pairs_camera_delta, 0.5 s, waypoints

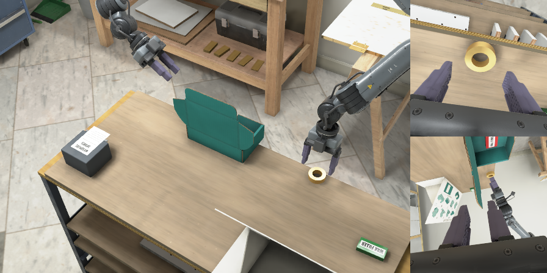R -107 -203 1701, 72 69 7, 56 -63 53, 30. L 358 89 1692, -7 82 57, 83 37 -42, 82. Base. Camera 1380, -6 -69 -72

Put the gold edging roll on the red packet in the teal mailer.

R: position x=+0 y=+0 z=+0 | L: position x=+6 y=+30 z=+34 rotation rx=+5.6 ry=+2.9 rz=-3.0
